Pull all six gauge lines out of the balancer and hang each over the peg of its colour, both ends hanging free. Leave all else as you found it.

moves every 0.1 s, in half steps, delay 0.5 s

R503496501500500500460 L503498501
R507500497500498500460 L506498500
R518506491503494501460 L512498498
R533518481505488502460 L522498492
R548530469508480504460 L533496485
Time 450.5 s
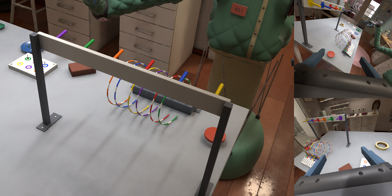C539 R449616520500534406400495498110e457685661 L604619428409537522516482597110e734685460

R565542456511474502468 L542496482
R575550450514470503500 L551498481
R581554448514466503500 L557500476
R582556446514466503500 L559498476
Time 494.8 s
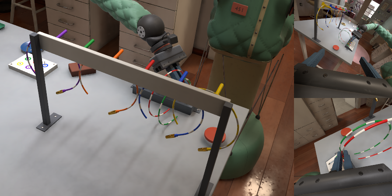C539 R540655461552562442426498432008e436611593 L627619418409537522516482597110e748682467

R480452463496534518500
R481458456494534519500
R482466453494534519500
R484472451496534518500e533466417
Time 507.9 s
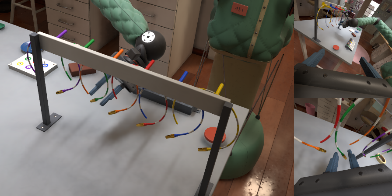C539 R475645426435547441427440533030e446594565 L627619418409537522516482597110e748682467

R505494507
R509488514
R520480525
R529474538
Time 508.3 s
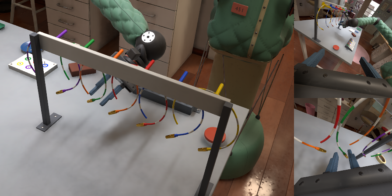C539 R475645426435547441427440533030e446594565 L627619418409537522516482597110e748682467

R539470554
R544466567e495484521
R546462577e497478525
R544460582
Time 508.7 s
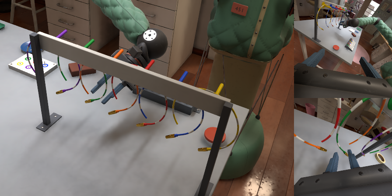C539 R476644428435547441427440533030e446594566 L627619418409537522516482597110e748682467

R540466577
R532474563
R522482547
R514488531e500494504
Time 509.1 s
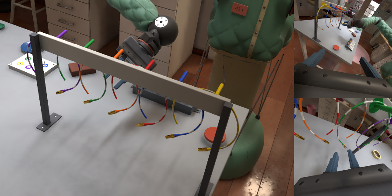C539 R484637439435547441427440533030e445591570 L627619418409537522516482597110e748682467

R506492517
hold
R499498503
hold
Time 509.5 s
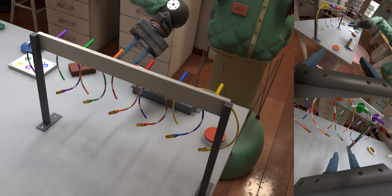C539 R492631454435547440427440533030e443588578 L627619418409537522516482597110e748682467

hold
hold
hold
hold
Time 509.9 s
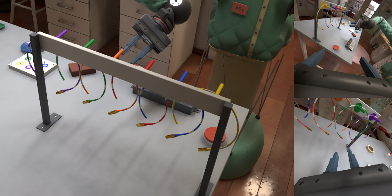C539 R494630457435547441427440533030e443587579 L627619418409537522516482597110e748682467

hold
hold
hold
hold
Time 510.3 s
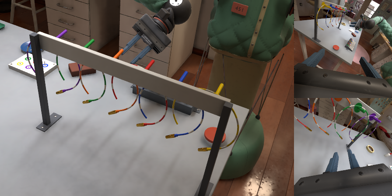C539 R494630456435547441427440533030e443587579 L627619418409537522516482597110e748682467

hold
hold
hold
hold
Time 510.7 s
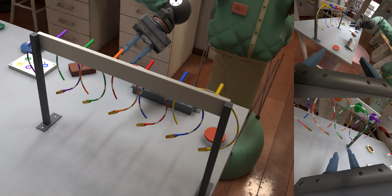C539 R494630456435547441427440533030e443587579 L627619418409537522516482597110e748682467

done
